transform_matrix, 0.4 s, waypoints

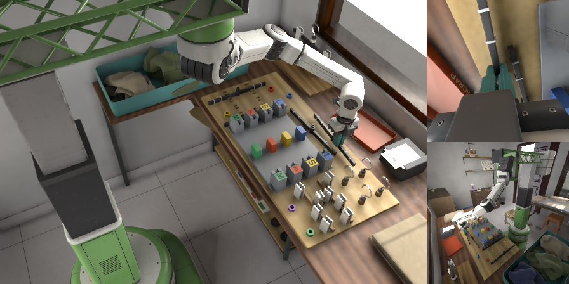R 828 -70 50, 0 0 -100, -100 9 0, 9. Base. Camera -27 -802 1223, 28 60 -75, 90 -44 -2
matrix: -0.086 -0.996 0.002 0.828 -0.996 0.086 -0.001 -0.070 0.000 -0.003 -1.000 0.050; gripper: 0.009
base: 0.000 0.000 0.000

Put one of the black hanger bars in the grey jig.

matrix: -0.053 -0.999 0.000 0.775 -0.999 0.053 -0.001 -0.047 0.001 0.000 -1.000 0.112; gripper: 0.000
